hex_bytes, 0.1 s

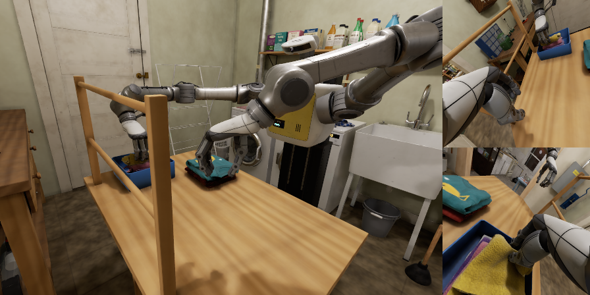R -304 338 792, 8 99 -8, 66 -11 -75, 8, tips 15 32 135, 26 56 136, 8 57 138, -12 53 132. L 8 219 455, -9 100 2, 98 9 -16, 34, tips 14 -26 134, 25 -76 135, 7 -76 135, -12 -76 131. Base. Camera 1252, 1 34 94, 100 -4 0

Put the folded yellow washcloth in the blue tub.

80181481A7CB80E800FFF800800800800800800800800800800800800800800800800800800AB8800800800800800800800800800800800800800800800
